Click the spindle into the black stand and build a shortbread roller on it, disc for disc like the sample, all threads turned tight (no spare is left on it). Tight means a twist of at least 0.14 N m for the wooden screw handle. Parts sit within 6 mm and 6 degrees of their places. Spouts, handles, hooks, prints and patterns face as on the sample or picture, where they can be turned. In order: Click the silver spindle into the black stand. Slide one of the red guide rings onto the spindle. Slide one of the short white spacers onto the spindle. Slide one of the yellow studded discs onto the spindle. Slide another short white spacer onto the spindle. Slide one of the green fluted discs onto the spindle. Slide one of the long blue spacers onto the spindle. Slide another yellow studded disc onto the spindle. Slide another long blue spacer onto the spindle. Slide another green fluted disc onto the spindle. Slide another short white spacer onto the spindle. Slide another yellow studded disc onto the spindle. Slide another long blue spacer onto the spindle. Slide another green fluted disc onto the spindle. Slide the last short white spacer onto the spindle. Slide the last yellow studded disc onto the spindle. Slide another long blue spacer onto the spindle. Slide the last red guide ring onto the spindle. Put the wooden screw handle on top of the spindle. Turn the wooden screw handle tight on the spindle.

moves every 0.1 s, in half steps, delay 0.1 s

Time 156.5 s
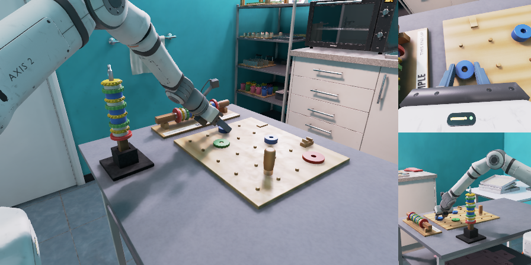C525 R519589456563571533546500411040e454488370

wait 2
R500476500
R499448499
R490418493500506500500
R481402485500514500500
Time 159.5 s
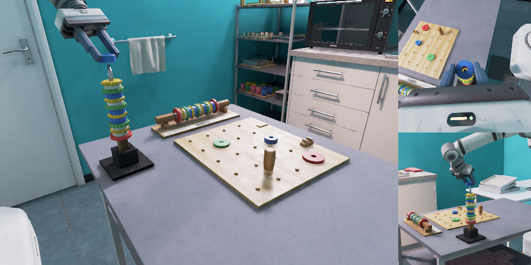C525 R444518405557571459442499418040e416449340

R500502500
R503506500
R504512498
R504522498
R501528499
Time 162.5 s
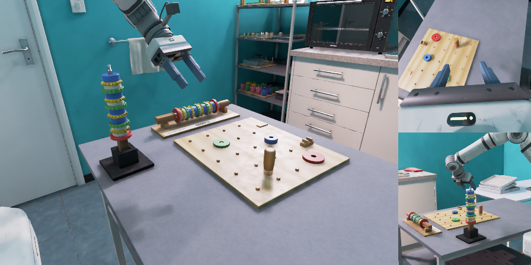C525 R497537406558571460444499417066e438457348

R603544496
R603546496499498499500
R603548496499496499500
R600550496
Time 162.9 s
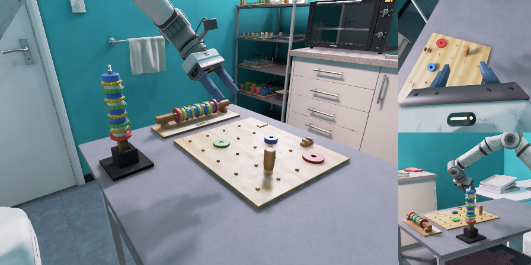C525 R519546406558571460444499417066e449464353

R600552496
R599554498501498499500
R598558496
R595558496
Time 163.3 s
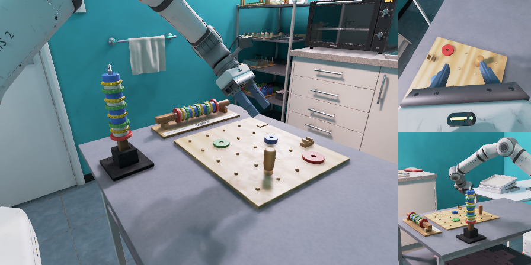C525 R540557405559571461445499416066e461474357

R595560496
R593560498500498500500
R591562498
R583560497501498499500
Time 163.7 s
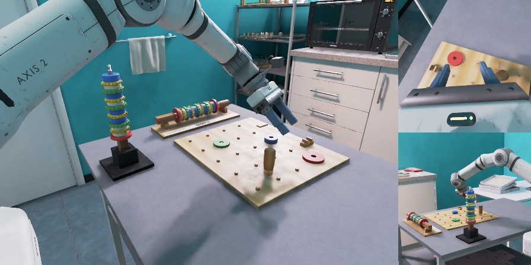C525 R560569405559571461446499416066e474489360

R564548498
R541530499
R518512500
hold
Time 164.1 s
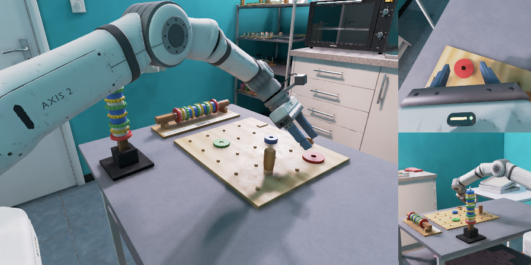C525 R573579404559571462446500416066e482504361

hold
hold
R499500501
hold
hold
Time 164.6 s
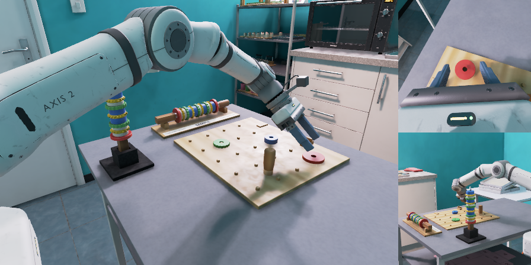C525 R574580405560571462447500415066e482505361

R499498501
hold
hold
hold
R507514495
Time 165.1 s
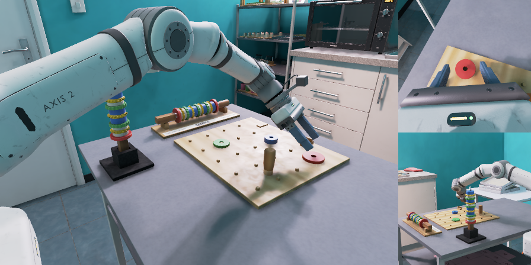C525 R574580405560571462447500415066e482505361

R514526491
R514538491
R508538494
R503532497
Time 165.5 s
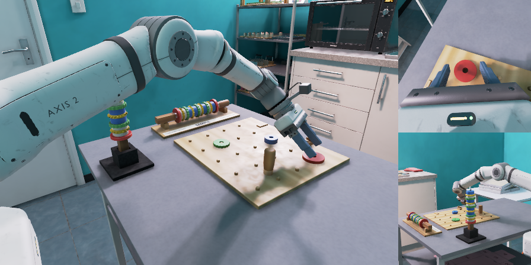C525 R576587403560571462447500415066e484510361

R501520499500500500460
R501508499500500500460
R501502499500500500460
R501500499500500500460
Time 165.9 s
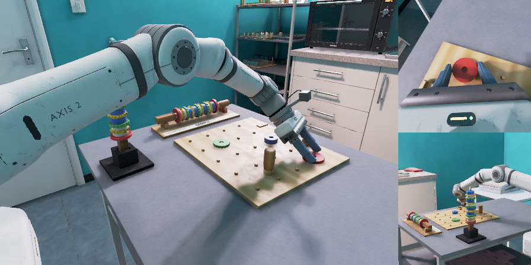C525 R577589403560571462446500416057e485512361

R501500499500498500490
R500500500500498500490
R500500500500500500490
hold
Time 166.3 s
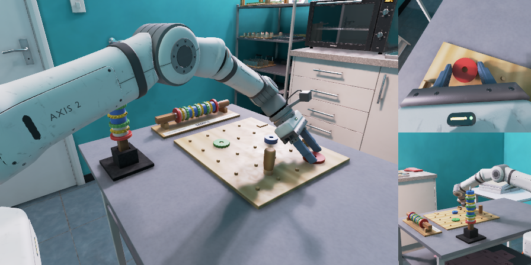C525 R577589403560571463447500415057e485511361

hold
hold
R499478499
R493452499
R472424501
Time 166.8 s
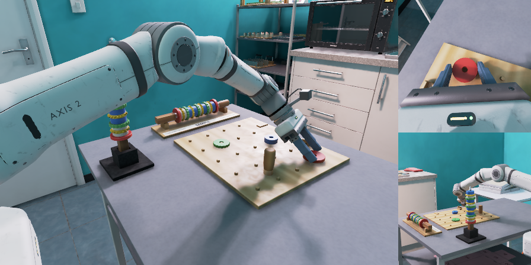C525 R577587403560571462447500415057e485511361

R448414501
R428414502
R418422501500502500500
R412430502
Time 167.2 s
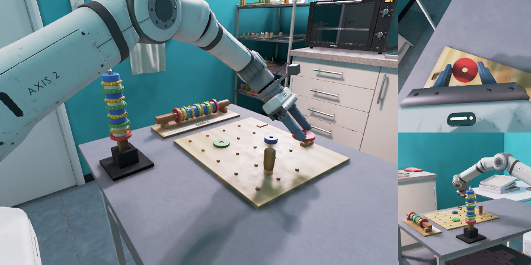C525 R565570403560571463447500415057e478494359

R408432503
R407434505499502501500
R408436503
R407438502499504501500
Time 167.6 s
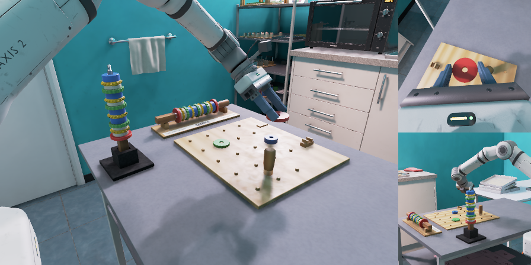C525 R547556404560570462446500416057e466477356

R407436502
R405436504
R407436505
R408436503500502500500
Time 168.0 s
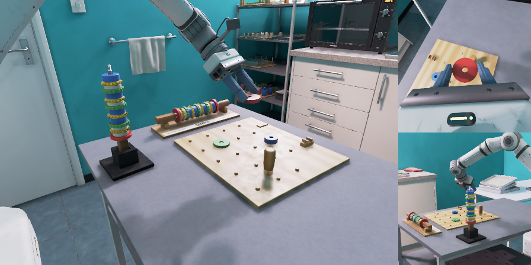C525 R527543404559570461445500416057e454465352

R408436503
R405440504
R404442502501502501500
R401446502
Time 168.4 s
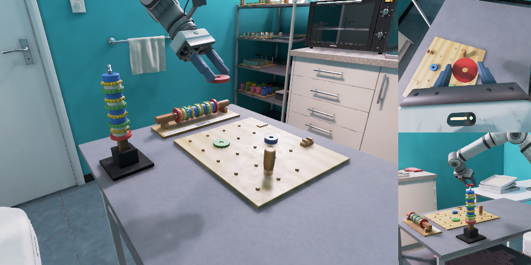C525 R508530404559570461445500416057e443457347

R400450504499502501500
R397458504
R394464504500502500500
R393472503500504500500
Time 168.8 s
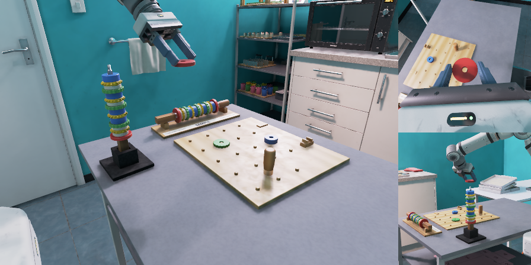C525 R487521404559571460444500417057e433451342

R390478503
R390490506
R388496504
R391502504
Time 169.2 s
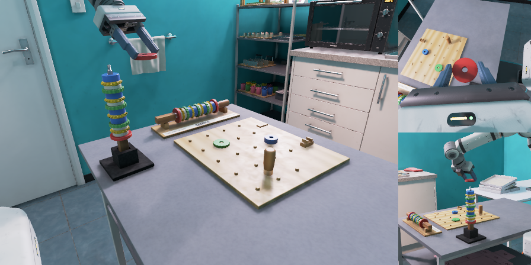C525 R464517405558570460443500418057e424449340

R398508505
R422510503
R449508503
R476502500
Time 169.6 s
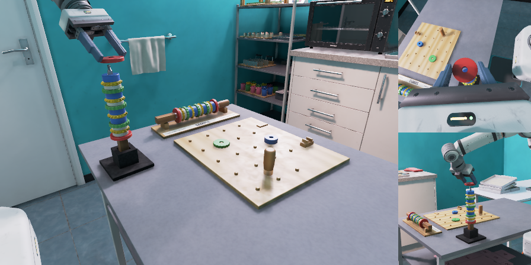C525 R445518405559570460443500418057e417449340

hold
hold
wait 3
R503500500
hold
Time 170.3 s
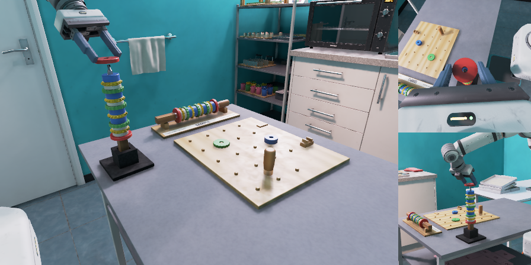C525 R443518405558571459443500418057e416449340

hold
hold
R501506499
R501516499
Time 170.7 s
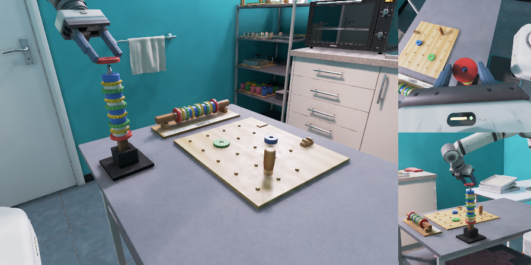C525 R444518405558571459443500418057e416449340

R501524499
R500528500
R500526500
R500522500500502500510
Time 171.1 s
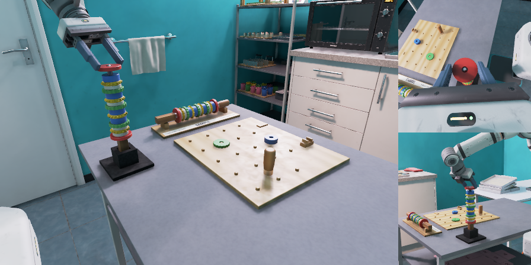C525 R444523405558570459443500418057e416449341

R500512500500500500508
hold
R500500500501500501500
hold
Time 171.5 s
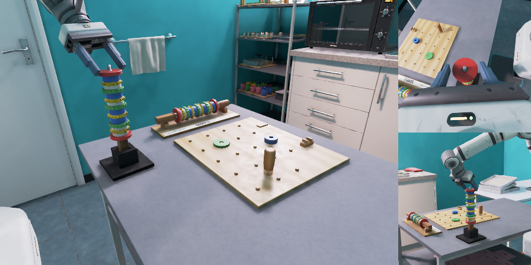C525 R444526405558570459443500418065e416450342

R500500500
hold
hold
R496480502
R493460505500500500475
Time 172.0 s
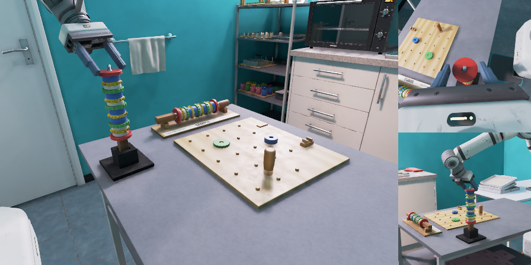C525 R444526405558571459442500418065e416450342

R497448506
R513454504
R544480496502498504500
R572510486505496510500
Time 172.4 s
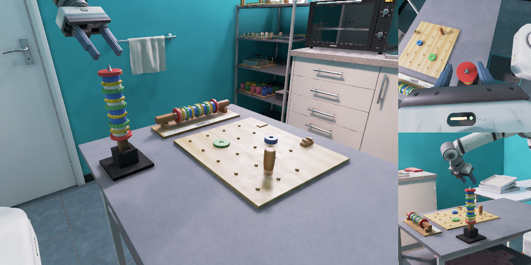C525 R447516406557572460443500418045e417448340

R590534481508496515500
R592546481511494518500
R591552482512494519500
R590554481512494519500
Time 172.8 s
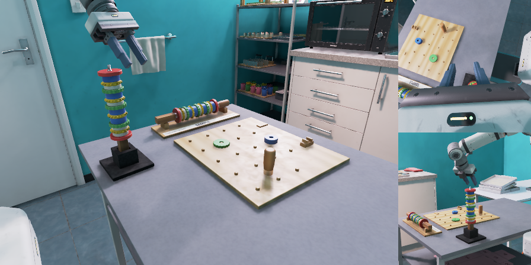C525 R463524403550579466446498416040e423446336

R590554481512492519500
R590552481512492519500
R588552480512494522500
R590552481512494522500
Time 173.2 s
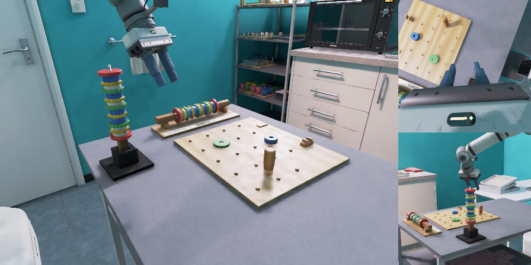C525 R482535399539589475450498414040e432446332

R590554481512492519500
R590552481512492519500
R590552481512494519500
R590552481512494519500
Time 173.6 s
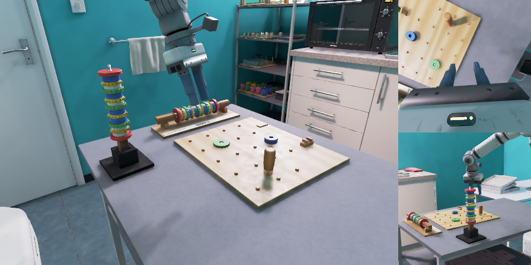C525 R500546395526595484454497411040e442448332

R588552480512494519500
R590550481512494519500
R590552481512492519500
R588552480511492518500
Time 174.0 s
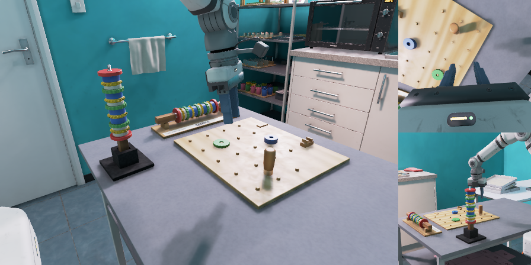C525 R519557392512599493458499409040e456454334

R585550480509494517500
R581544482508496512500
R563534487505498507500
R541522491
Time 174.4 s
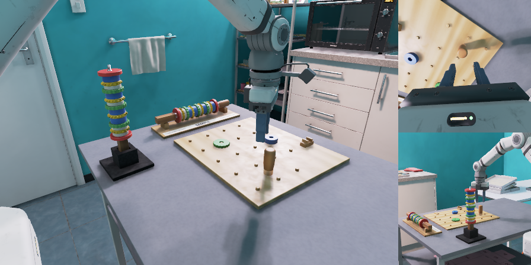C525 R536567388500600499462500407040e472464335

R518510495
hold
R500500500500500500500
hold
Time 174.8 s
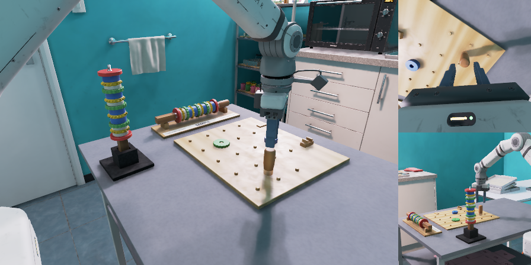C525 R540569387500600500462500407040e476467335

hold
R499516499
R497536500
R499556501
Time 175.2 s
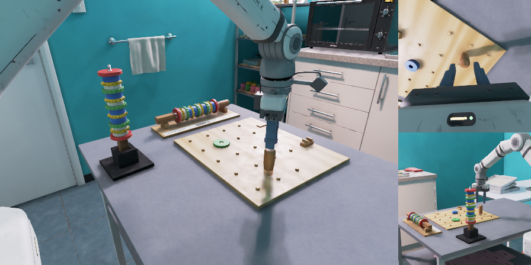C525 R540571387500600500462500407040e477468335

R500560500
R500548500
R500532500500500500460
R500516500
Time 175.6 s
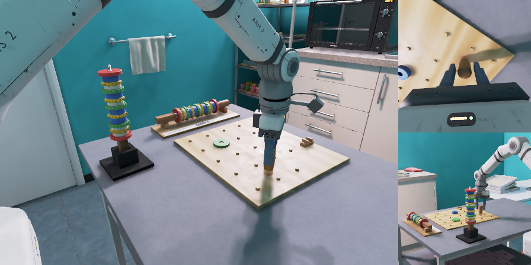C525 R540582388500600500462500407040e480472338

hold
R500500500
hold
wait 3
R499476499
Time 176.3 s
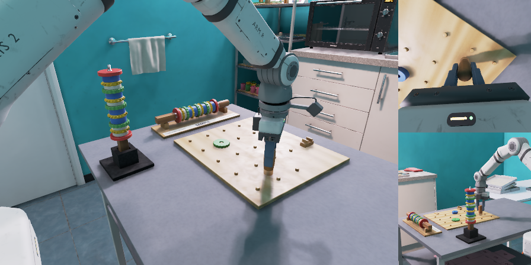C525 R540584388500600499462499407026e480473338

R494450500501498499500
R475424504501492499500
R452412508500484500500
R435412512499474501500
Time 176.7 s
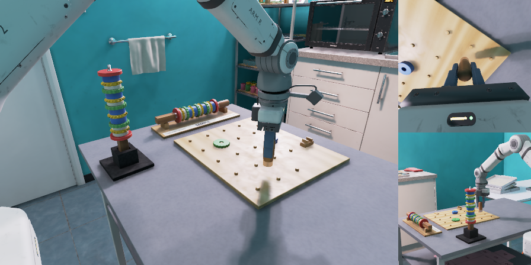C525 R538575388500600500464500407026e477468336

R428420511499466501500
R424428512500462500500
R421430513500460500500
R421430513499460501500
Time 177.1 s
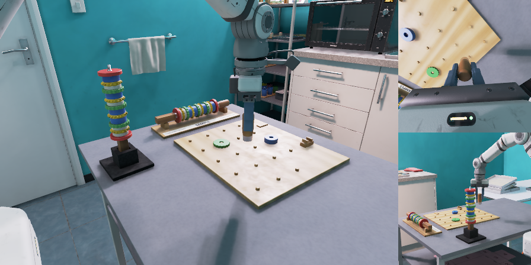C525 R524558390501600500486500401026e464457332

R421432513499460501500
R420434514501462501500
R419434513501462501500
R420434514499462501500
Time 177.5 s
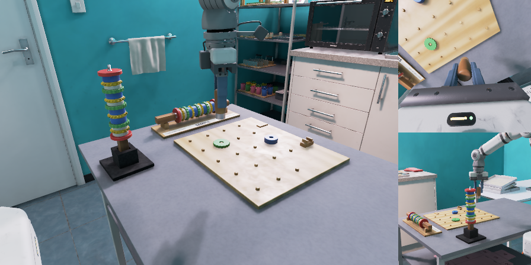C525 R507544393500600500515500401026e452448327

R422434515499460501500
R420434514500460500500
R417436511500462500500
R416438513500462500500
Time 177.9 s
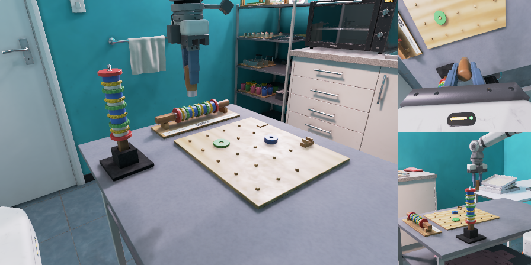C525 R491530395500600500542500409026e441443322

R414442514499460501500
R412448515500460503500
R409454515501462501500
R405460516500462500500
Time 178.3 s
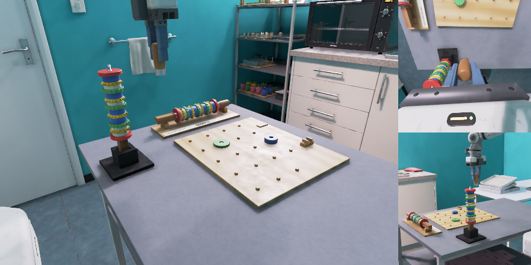C525 R473518398500600500566500424026e432440316

R402468516500462500500
R400482518499466501500
R402494516500474503500
R421500513501484501500
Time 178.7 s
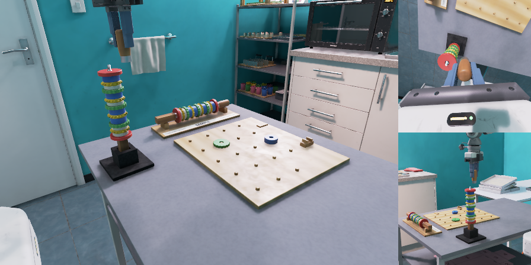C525 R453512401501600500583499444026e426438313

R448502507
R478502504
R494502503499500501500
hold
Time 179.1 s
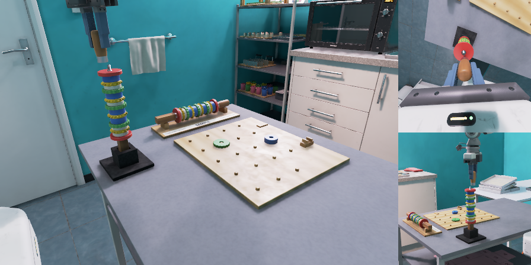C525 R441512402500600500587500450026e423438312

R500500500
R500500500
R505500507
R509500514
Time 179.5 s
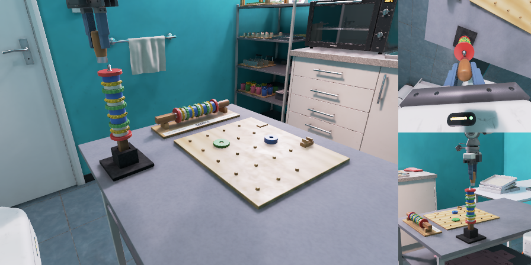C525 R441512403500600500587500451026e423438312

R509502517
R506502511
R503504506
R503506503
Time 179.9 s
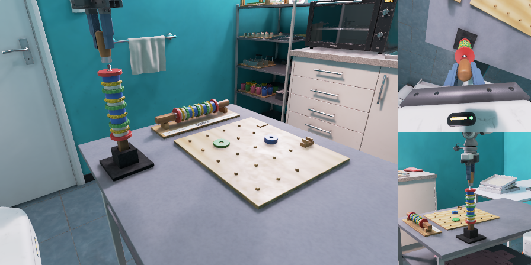C525 R442513405500600500587500451026e424438315

R501510501
R501510501
R500508500
R500508500
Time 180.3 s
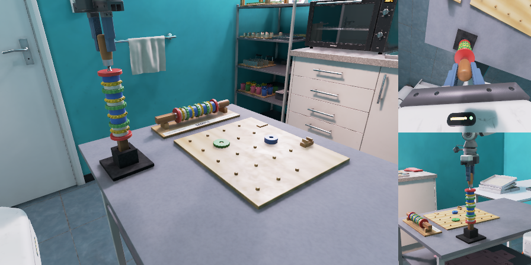C525 R443515406500600500587500451026e424439316

R500510500
R500508500
R500504500
hold
hold
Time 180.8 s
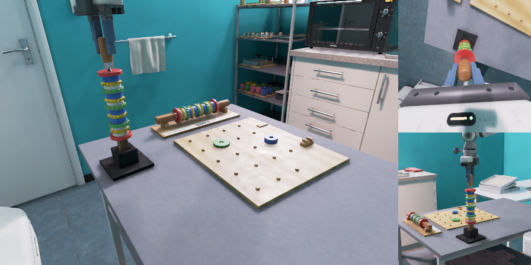C525 R443516406500600500587500451026e424439317

R500500500
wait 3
R500502500500546500500
R499504499500590500500
R499504499500612500500
R500504500501614501500
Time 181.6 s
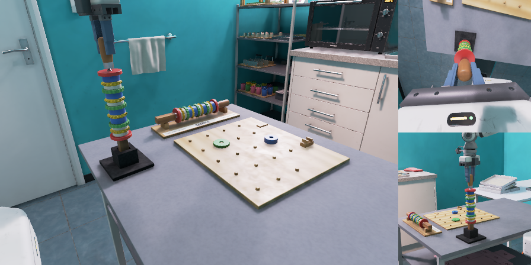C525 R443516406500600500568500427026e424439316

R500504500501616501500
R500504500501616501500
R499504501501614501500
R499504501501614501500
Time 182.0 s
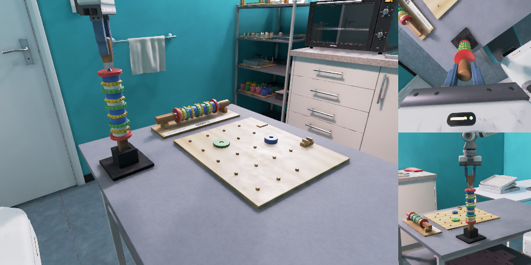C525 R443516406500600500494500400026e424439316

R499504501501616501500
R499504501501616501500
R499504501501616501500
R499504501501614501500
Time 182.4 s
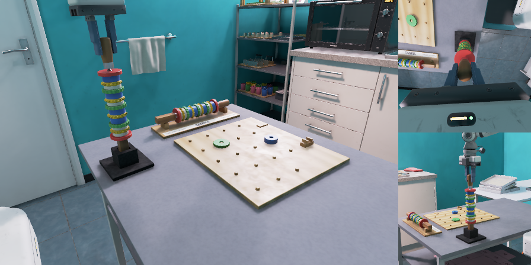C525 R443516406500600499423500436026e424439317

R499504501501614501500
R499504501501616501500
R500504500501616501500
R501504501501614501500
